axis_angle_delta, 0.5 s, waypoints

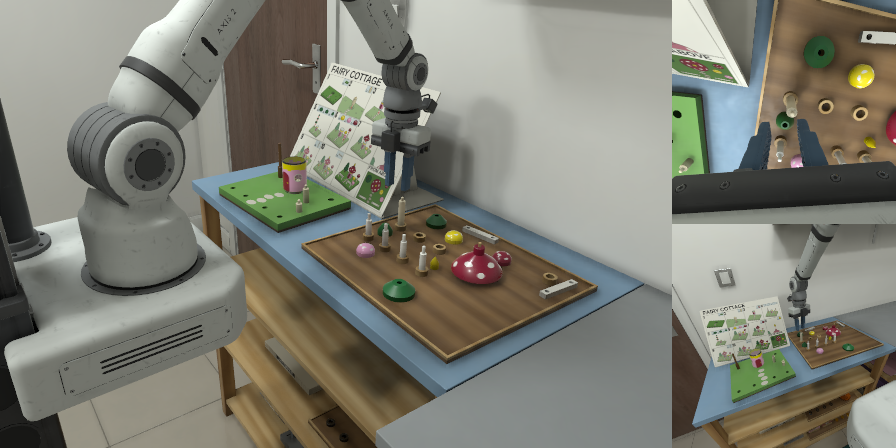R 609 90 914, 0 1 -100, 24 -97 -1, 28. Base. Camera -125 -709 1342, 53 73 -44, 81 -58 1

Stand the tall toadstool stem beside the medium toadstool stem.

position: 0.8 -0.9 -0.8; rotation: -0.51 -0.35 -0.78 0.4
base: 0.0 0.0 0.0
